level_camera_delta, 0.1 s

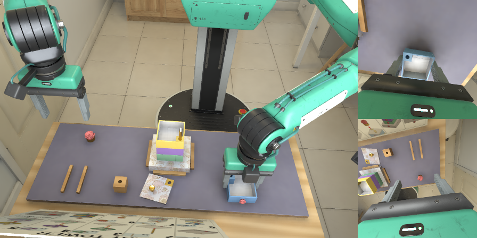R -244 468 443, 0 100 -1, -100 0 6, 84. L 176 638 369, 0 100 0, 100 0 -2, 68. Base. Camera 1432, 2 74 68, 100 -3 0

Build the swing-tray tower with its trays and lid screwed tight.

R500500500 L499473501500503500498 B500500500
